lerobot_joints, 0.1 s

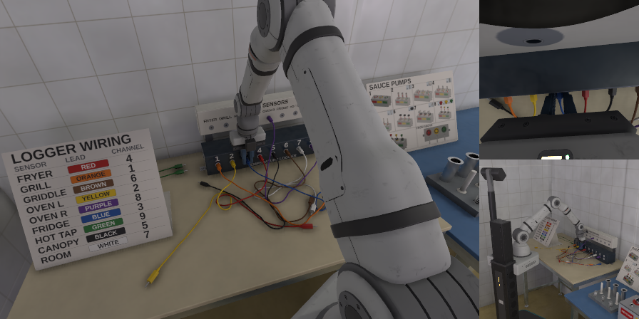R joints 24 47 92 0 34 -1, 625 -252 50, 11 -5 -99, -41 -91 0, 14. Torso joints 561. Base. Camera 70 199 568, 65 -49 -58, -63 -78 -5
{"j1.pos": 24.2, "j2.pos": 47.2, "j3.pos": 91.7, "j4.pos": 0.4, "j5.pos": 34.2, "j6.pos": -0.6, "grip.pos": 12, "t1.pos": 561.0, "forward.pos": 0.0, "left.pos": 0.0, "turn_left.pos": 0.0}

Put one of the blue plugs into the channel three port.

{"j1.pos": 24.2, "j2.pos": 46.9, "j3.pos": 91.9, "j4.pos": 0.4, "j5.pos": 34.1, "j6.pos": -0.6, "grip.pos": 24, "t1.pos": 561.0, "forward.pos": -0.2, "left.pos": 0.0, "turn_left.pos": 0.0}
